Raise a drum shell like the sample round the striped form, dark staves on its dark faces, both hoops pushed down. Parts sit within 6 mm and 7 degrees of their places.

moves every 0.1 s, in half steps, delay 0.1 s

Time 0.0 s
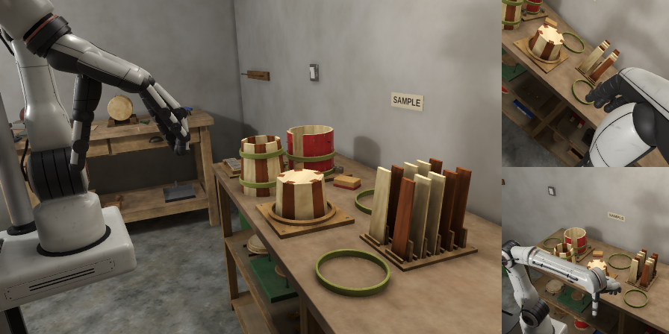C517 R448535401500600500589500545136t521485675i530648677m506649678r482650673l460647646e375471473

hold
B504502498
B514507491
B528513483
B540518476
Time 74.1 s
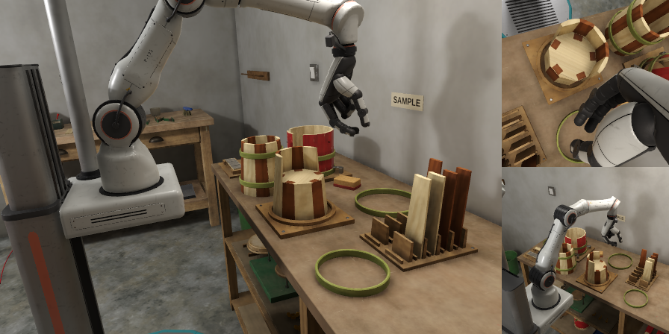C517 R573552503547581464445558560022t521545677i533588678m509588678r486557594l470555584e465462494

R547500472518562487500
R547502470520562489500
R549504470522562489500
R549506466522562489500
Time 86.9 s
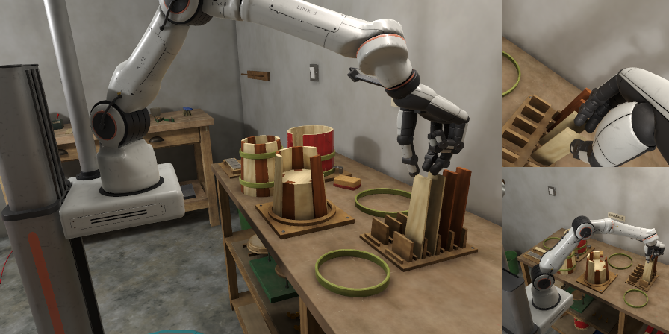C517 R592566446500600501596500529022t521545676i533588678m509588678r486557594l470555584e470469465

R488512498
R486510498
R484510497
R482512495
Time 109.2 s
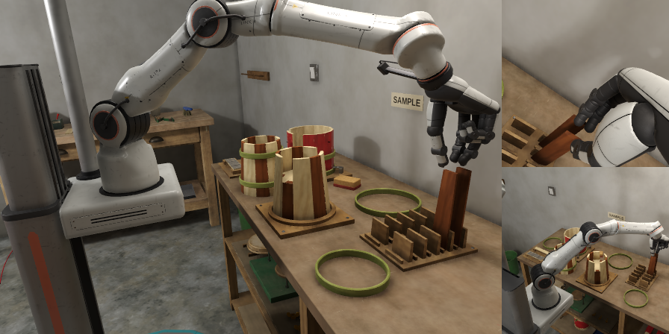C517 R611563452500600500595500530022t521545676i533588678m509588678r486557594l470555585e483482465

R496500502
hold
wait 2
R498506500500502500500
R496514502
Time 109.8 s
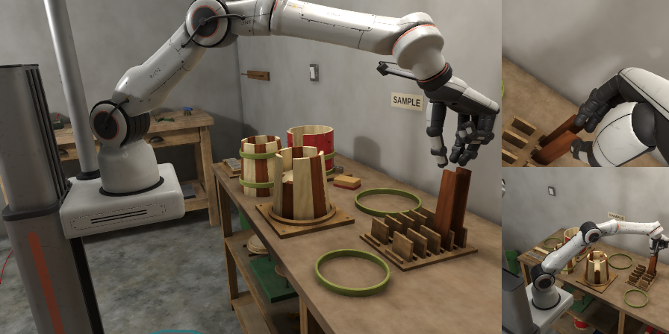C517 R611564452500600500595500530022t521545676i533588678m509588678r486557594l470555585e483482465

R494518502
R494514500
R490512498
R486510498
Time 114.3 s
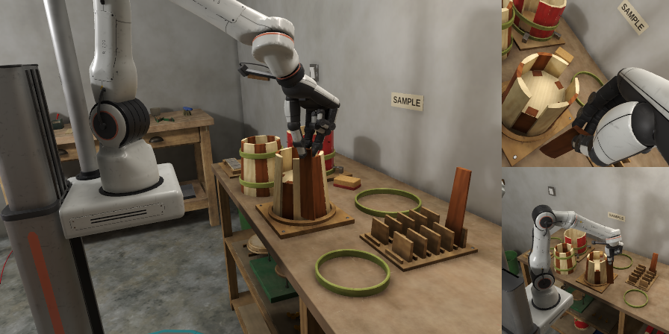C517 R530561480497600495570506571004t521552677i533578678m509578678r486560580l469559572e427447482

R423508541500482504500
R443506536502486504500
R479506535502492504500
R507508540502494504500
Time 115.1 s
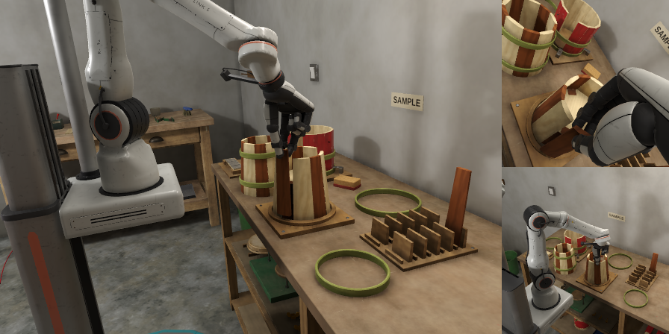C517 R519564496495600494560508580004t521552677i533578678m509578678r486560580l469559572e418446485

R500498500
hold
hold
hold
hold
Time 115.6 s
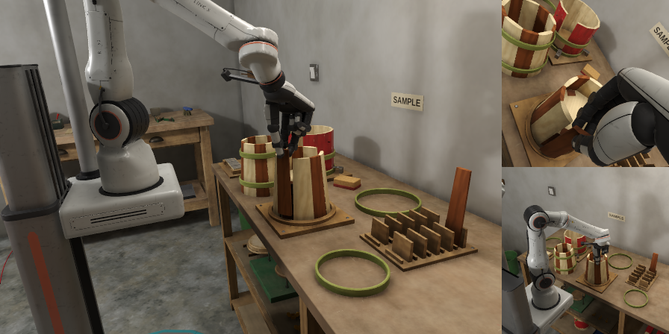C517 R519564496495600495560507580004t521552677i533578678m509578678r486560580l469559572e419446485

R500500498
hold
R500498500
R500498500
hold
R504498506498498504500
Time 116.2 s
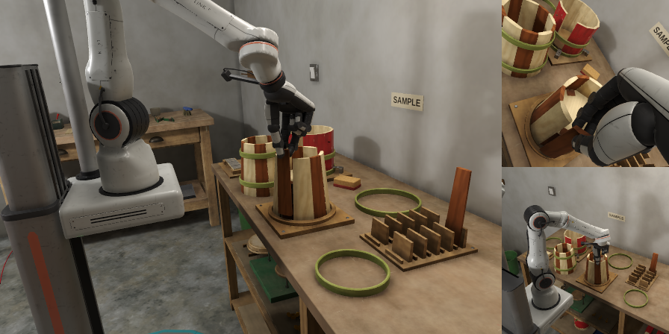C517 R519564496495600495560507580004t521552677i533578678m509578678r486560580l469559572e419446485

R513494516494492512500i498492497r500501499
R517494521494490512500
R513496516
R506500510504498498500
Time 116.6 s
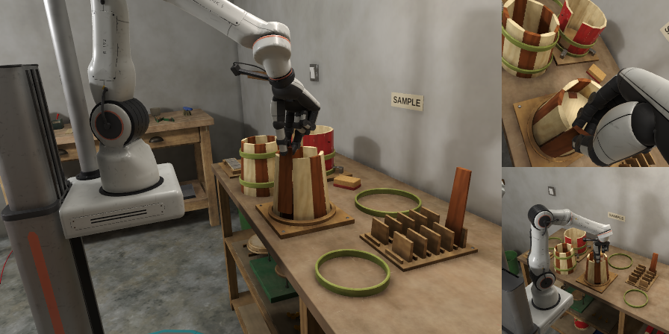C517 R522564499489599491555514582004t521552677i533578678m509577678r486561579l469559572e424447485

R502504504508500492500
R498512500508502492500
R498514498506500496500
R498518498
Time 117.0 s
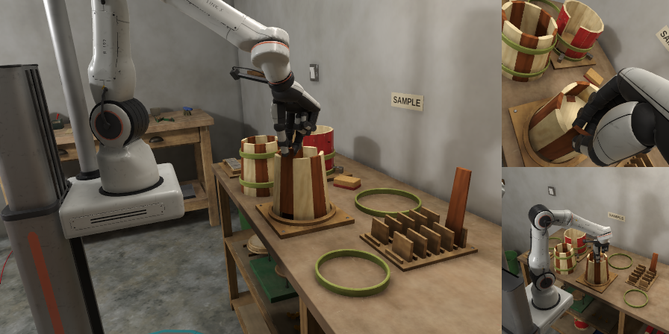C517 R522565500493600495556508583004t521552677i533578678m509577678r486561579l469559572e425447485

R498518498
R498518498
R500520498496500502500
R500518500
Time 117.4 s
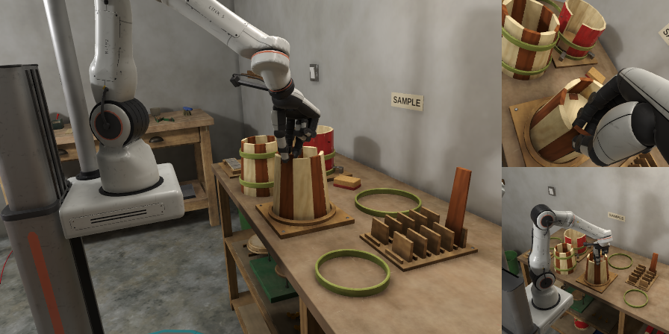C517 R522569499493600495555508583004t521552677i533578678m509577678r486561579l469559572e427447484

R500508500
R500500500498500500500
hold
hold
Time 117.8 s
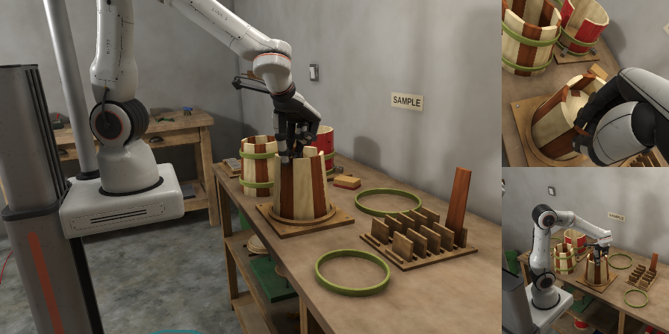C517 R522571499492599493555510583004t521552677i533578678m509577678r486561579l469559572e429447484

R498502500t500507498i500496499m500497499
R498506500t500501500i500500501m500499500
Rt500499500i500501500m500501500
R500500500t500499500i499502500m500502500
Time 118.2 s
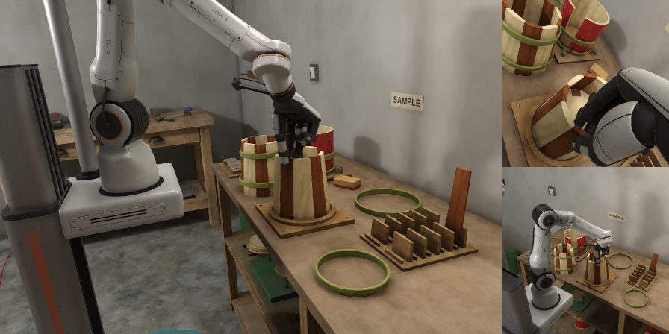C517 R522572499492599493555510583006t521551677i533579679m509577678r486561579l469559572e429447484

R498480500t500498499i500502499m500503499
R500456498t500498500i500503500m500503500
R504442496500502500500t500493500i500508500m500509500r500498505l501498505
R514444492500504500500t500496500i500507500l500498504
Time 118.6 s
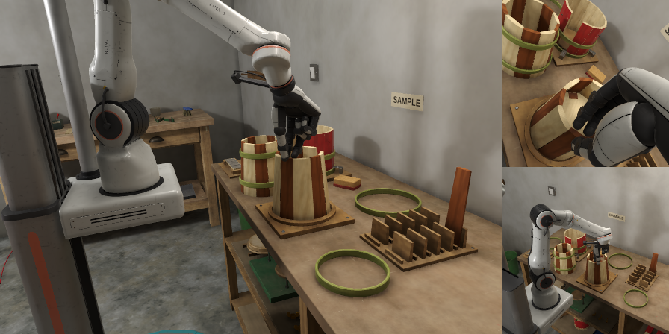C517 R523566499492599493556510583012t521548677i533582678m509581678r486561579l469559572e426447484

R541464481502508500500r500498510l501497508
R569486468502514498500r500499507l501499504
R587498457502518498500r500500505
R594500455500518498500i501500500r500500503l500500502
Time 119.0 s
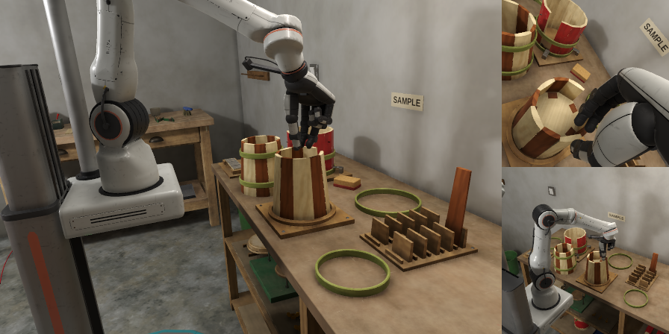C517 R534559494492600495562509578022t521545677i533588678m509588678r486558589l469556580e429447484

R596500455500520496500r500500503
R598500453500520494500l500500502
R596500453500520494500r500499502l501500502
R598500455500520494500r500499502l501500502
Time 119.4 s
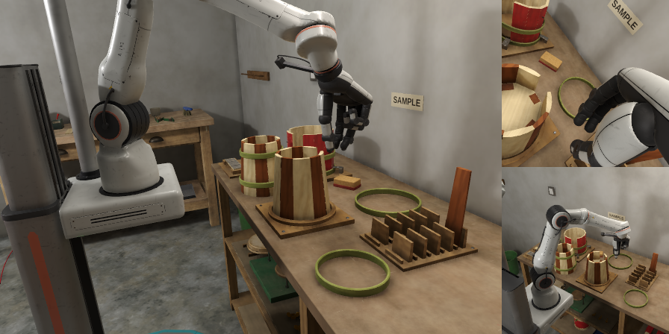C517 R555559484493600497573507568022t521545677i534588678m509588678r486558592l469556582e445452480

R593502457500520494500l501500502
R592502455498518494500l500500502
R585502459498518494500
R581502463500518494500
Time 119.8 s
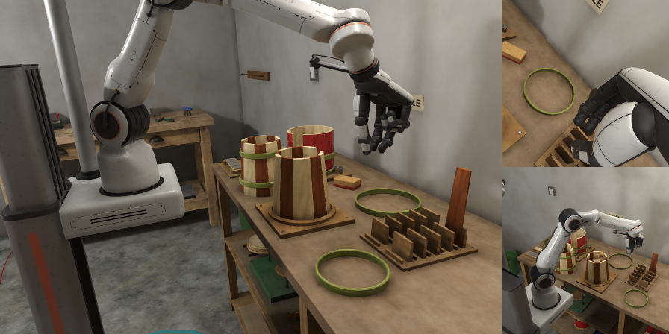C517 R576560475494600498582506557022t521545677i534588678m509588678r486557594l470556584e459459475

R579502463500516494500
R575504464500516494500
R569504468498514494500
R565504470498514494500
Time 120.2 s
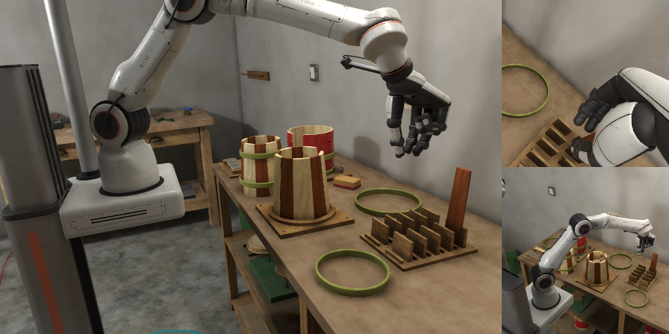C517 R594561467496600500588504546022t521545677i534588678m509588678r486557594l469556585e471468471

R563504472500514494500
R559504472500512496500
R553504474500512496500
R549504478500510496500
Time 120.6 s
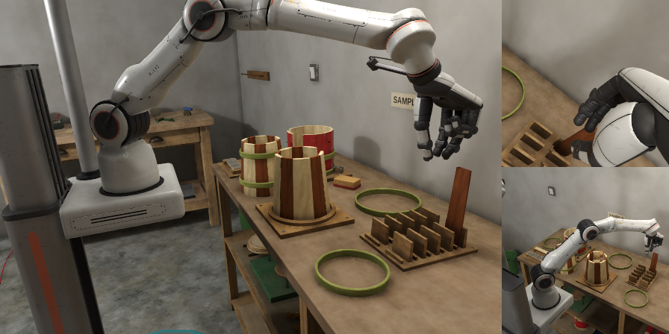C517 R607562460497600500593503538022t521545677i534588678m509588678r486557594l469556585e481479468

R545502479498510496500
R543502481498510496500
R532502487500506496500
R522500491500504496500
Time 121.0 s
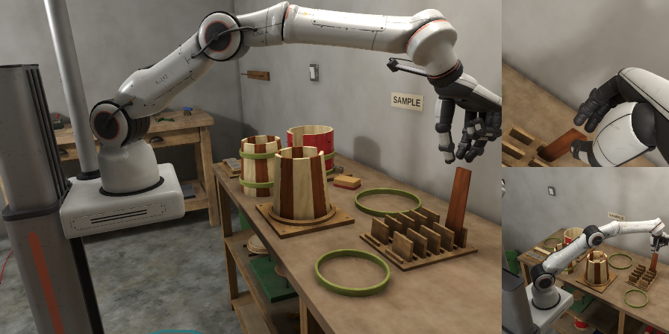C517 R618563456498600501595501531022t521545677i534588678m509588678r486557594l469556585e488490466

R510498494
hold
hold
hold
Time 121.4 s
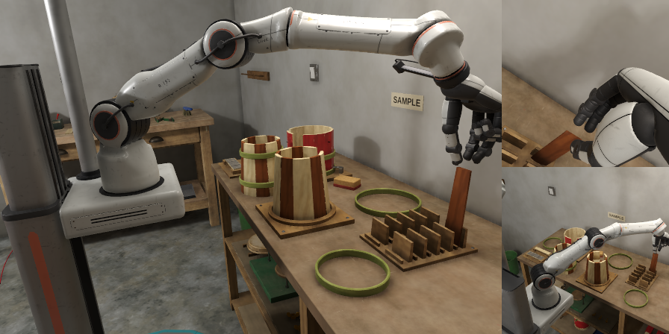C517 R620563455500600501595500530022t521545677i534588678m509588678r486557594l469556585e490494465

hold
hold
R496496504
hold
hold
